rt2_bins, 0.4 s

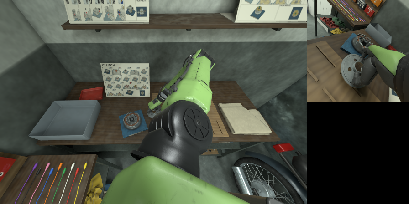R 254 -467 63, 0 0 -100, 73 68 0, 21, tips 17 22 107, 17 70 108, 6 45 63, -10 43 56. Base. Head -66 52. Camera 80 -69 754, 25 -56 -79, -91 -41 0

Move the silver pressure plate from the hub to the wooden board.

0 102 102 121 128 128 121 240 128 128 128 128 128 128 128 128 128 128 128 128 128 128 128 128 128
